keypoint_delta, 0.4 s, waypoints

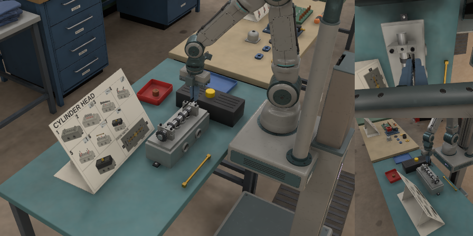R 66 949 1353, 1 100 0, 84 0 -54, 4. Camera 1144, 0 61 79, 100 0 0

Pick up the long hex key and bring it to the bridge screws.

R498503500503500497495500502
